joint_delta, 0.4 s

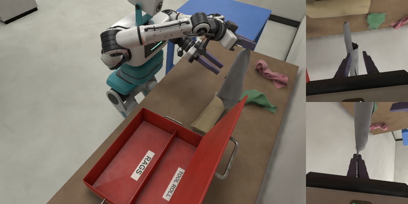R joints 145 27 -122 79 148 -35 168, 605 -9 431, 60 68 -42, -75 66 0, 3. L joints 100 10 -79 118 37 -115 94, 508 8 247, 92 7 -38, -8 100 -1, 41. Torso joints 286. Base. Camera 704 -803 904, -38 53 -76, 81 59 1

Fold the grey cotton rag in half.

R501500499501500501502498 L500501499502499501499500 B500500500
